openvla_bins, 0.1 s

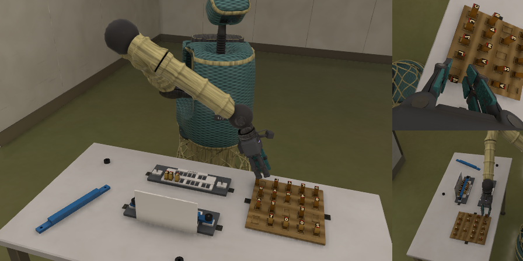R 245 146 1274, 40 85 35, -24 47 -85, 34. Base. Camera 1703, 2 -87 -49

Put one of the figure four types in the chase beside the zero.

128 131 130 128 128 128 77 128 128 128
